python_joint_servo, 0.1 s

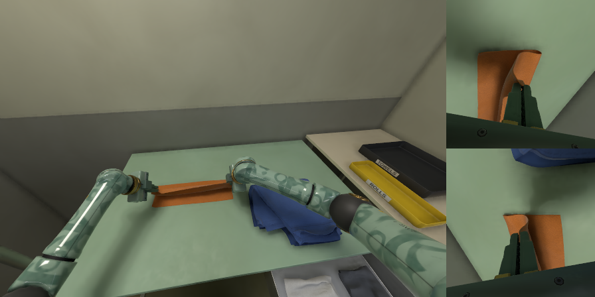R joints 54 26 -67 87 57 -81 -10, 574 -116 879, 48 10 -87, -88 2 -48, 2. L joints 33 25 -22 84 65 -83 -54, 585 231 878, 46 -30 -83, 88 0 48, 2. Torso joints 377. Base. Head -8 38. Camera 138 -12 1427, 78 -11 -62, -14 -99 0
right.servo_j([0.950, 0.450, -1.161, 1.514, 0.990, -1.420, -0.181])
right.gripper.move(0.002)
left.servo_j([0.575, 0.436, -0.378, 1.466, 1.141, -1.445, -0.945])
left.gripper.move(0.002)
torso.move(0.377)
base.move(0.000, 0.000, 0.000)
head.move(-0.140, 0.664)

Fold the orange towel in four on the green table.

right.servo_j([0.911, 0.460, -1.175, 1.533, 0.903, -1.371, -0.164])
right.gripper.move(0.003)
left.servo_j([0.521, 0.440, -0.372, 1.483, 1.097, -1.358, -0.990])
left.gripper.move(0.004)
